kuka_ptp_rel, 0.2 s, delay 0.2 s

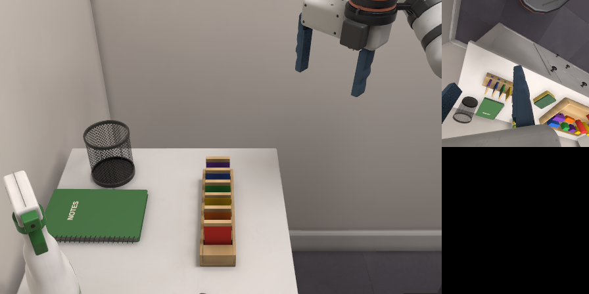R joints 47 126 131 145 -107 34, 216 -305 1031, 0 0 -100, 0 100 0, 96. Torso joints 600. Camera 815 -1 1420, -55 -55 -62, -71 71 0

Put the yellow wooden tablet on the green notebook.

PTP_REL {A1 -1.42, A2 2.69, A3 -0.92, A4 0.69, A5 1.42, A6 -2.28}
SET_torso({t1 -12.0})
